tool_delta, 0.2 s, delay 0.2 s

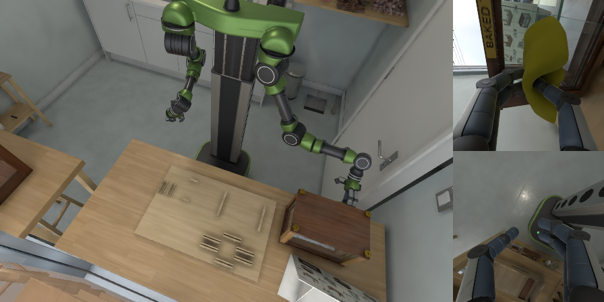R -256 1202 1023, 0 93 36, 97 -8 23, 31, tips 0 -25 145, 12 24 146, -12 24 147. L 638 1047 388, -32 26 -91, 9 97 24, 6, tips 0 11 144, 12 -12 146, -12 -10 145. Base. Camera 2038, 5 83 55, 100 -6 0

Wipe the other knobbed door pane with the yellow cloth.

R500500500t500500500i500500500m500500500 L504502489500500500494t500474485i500521490m500520490 B500500500
